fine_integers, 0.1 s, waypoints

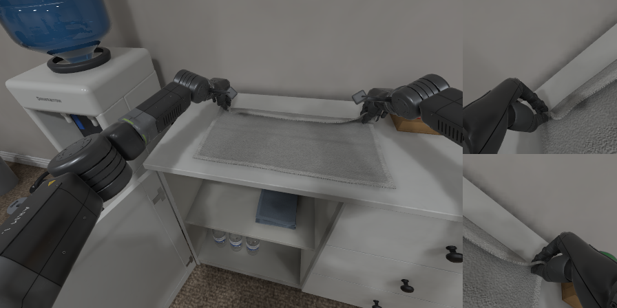R 834 -201 393, 29 2 -96, 95 5 29, 0, tips 17 41 126, 23 53 126, 8 50 125, -13 47 122, -27 49 109. L 843 240 392, 35 -4 -93, -93 12 -36, 0, tips 15 -38 125, 22 -53 126, 9 -53 126, -13 -47 121, -27 -49 109. Camera 197 24 790, 70 23 -68, 26 -96 -6
83433,-20125,39295,20093,21188,3194,0,1746,4107,12572,2291,5284,12646,754,4956,12529,-1293,4666,12199,-2711,4928,10915,84335,24023,39226,-18999,21537,-3927,0,1492,-3805,12510,2206,-5291,12644,875,-5257,12639,-1260,-4705,12149,-2739,-4868,10948

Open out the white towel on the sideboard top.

83650,-20176,39356,20045,21207,3225,0,1663,4758,12020,2071,5292,12448,413,5550,12420,-1342,5932,12197,-2868,6085,11014,84626,24036,39256,-19059,21610,-3859,0,1619,-4609,12007,2046,-5396,12444,455,-5660,12387,-1309,-5970,12247,-2897,-6133,11046
